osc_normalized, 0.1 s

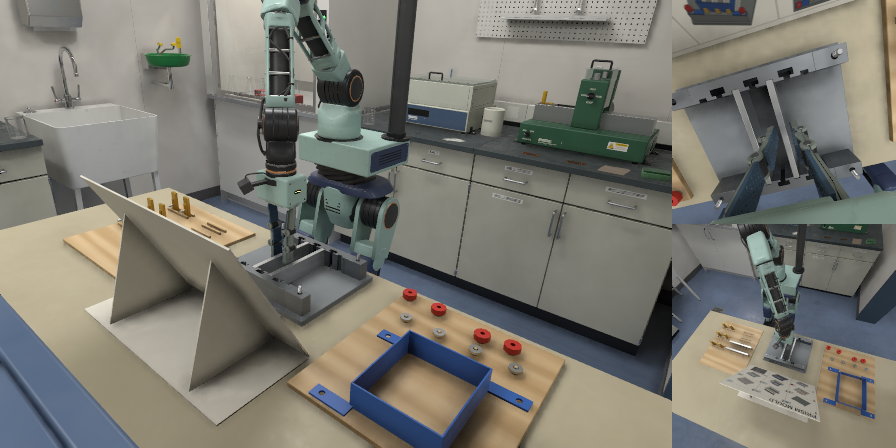R 472 208 61, 1 0 -100, 0 -100 0, 24. Base. Camera 1093 862 521, -71 -58 -40, -64 77 3

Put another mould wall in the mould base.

[0.021, -0.095, 0.085, 0.000, -0.002, 0.122, 0.66, 0.000, 0.000, 0.000]
